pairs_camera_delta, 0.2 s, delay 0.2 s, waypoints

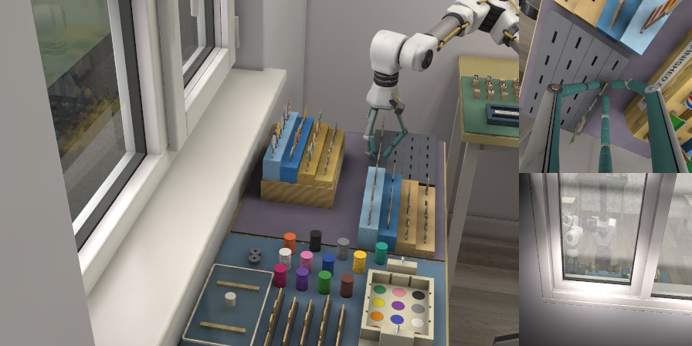R 308 -51 1757, 0 84 54, -98 -12 18, 27, tips 0 -20 199, 17 10 200, -17 10 200. Base. Camera 937, 0 -84 -54

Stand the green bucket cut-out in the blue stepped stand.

position x=+2 y=+4 z=+2 grip=-15 thumb thumb_x=+0 thumb_y=+7 thumb_z=+0 index index_x=-8 index_y=-5 index_z=+0 middle middle_x=+8 middle_y=-5 middle_z=+0 | base forward=+0 left=-1 turn_left=+0.0
